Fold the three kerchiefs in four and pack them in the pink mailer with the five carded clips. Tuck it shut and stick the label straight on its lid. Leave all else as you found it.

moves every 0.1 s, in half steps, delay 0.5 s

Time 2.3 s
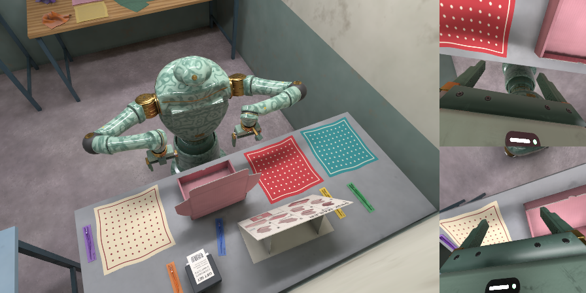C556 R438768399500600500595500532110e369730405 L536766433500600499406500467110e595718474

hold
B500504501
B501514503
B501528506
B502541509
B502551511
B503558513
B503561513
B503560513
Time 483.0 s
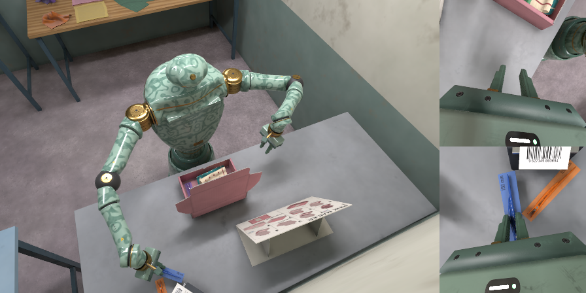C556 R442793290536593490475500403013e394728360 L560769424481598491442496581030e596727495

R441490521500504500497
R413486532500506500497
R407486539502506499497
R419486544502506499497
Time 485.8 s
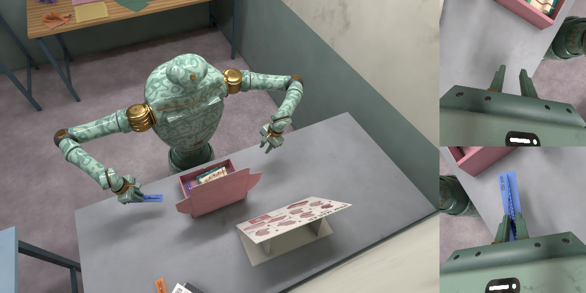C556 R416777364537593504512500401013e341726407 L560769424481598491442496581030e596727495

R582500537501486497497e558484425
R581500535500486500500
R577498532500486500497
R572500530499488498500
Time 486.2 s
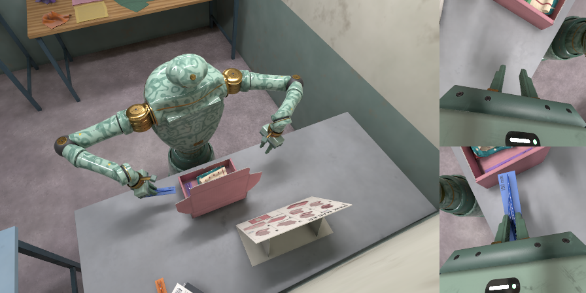C556 R431778372536593508522500402013e346725396 L560769424481598491442496581030e596727495

R567500526499492498500
R563502526
R562504524502498499497e571492459
R560504521501500497497
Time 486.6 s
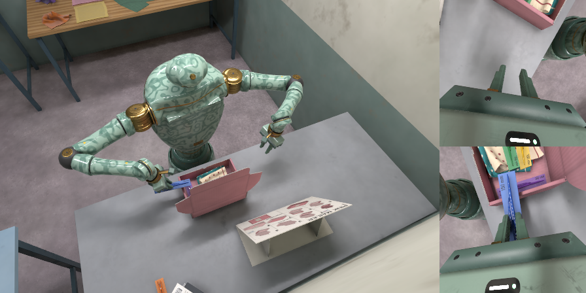C556 R448778379535593512532500405013e358722381 L560769424481598491442496582030e596726495

R557506520
R554508522499500498497
R554510522500500500497
R553512520500500500497
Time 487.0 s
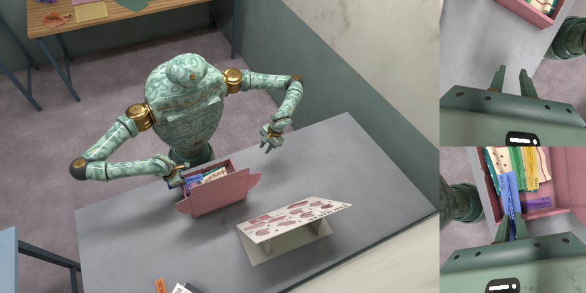C556 R464778386534593514538500407013e377720366 L560769424481598491442496581030e596727495

R552514518
R548514518499500498497
R545514517499500498497
R536510513
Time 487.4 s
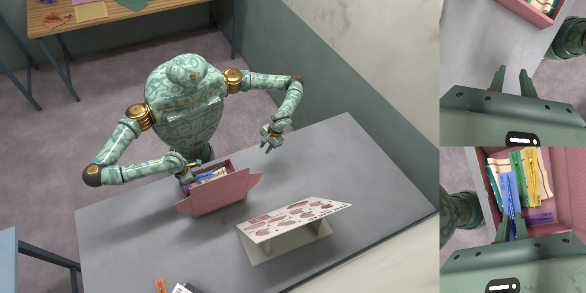C556 R476780390534593514538500407013e391720361 L560769424481598491442496581030e596727495

R517504507502500499497
hold
hold
hold
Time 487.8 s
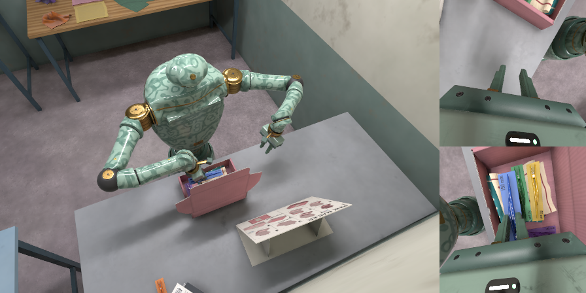C556 R487783393534593514538500407013e404722358 L560769424481598491442496581030e596727495

R505516506
R511534512
R513540516500500500497e527516500
R511536512500500500497e520512499
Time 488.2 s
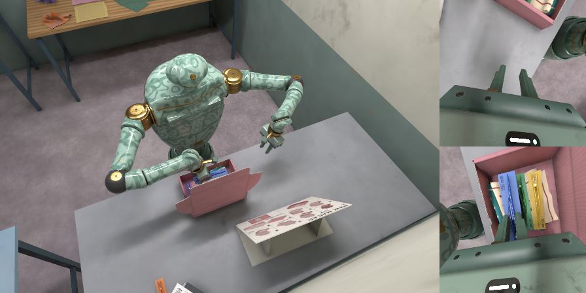C556 R490784395535593514538500407013e407723358 L560769424481598491442496582030e596727495

R505530506499500498497e512514501
R502528504500500500497e504518500
R501526502
R501526502
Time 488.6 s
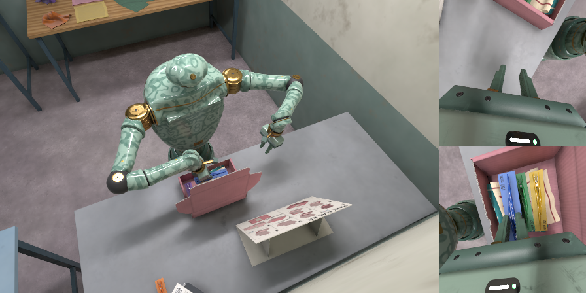C556 R491787396535593515538500407013e409725358 L560769424481598491442496581030e596727495

R500524500
R500522500
R500518500
R501516502
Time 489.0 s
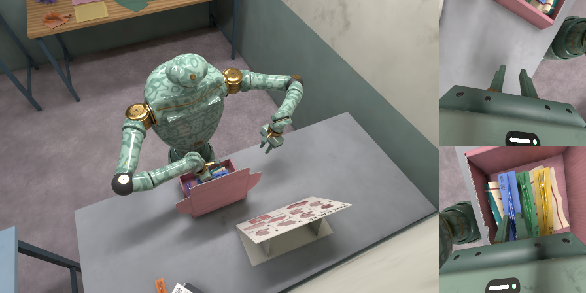C556 R493795397535593515538500407013e412729358 L560769424481598491442496581030e596727495

hold
R500502500
hold
R500500500499500498497
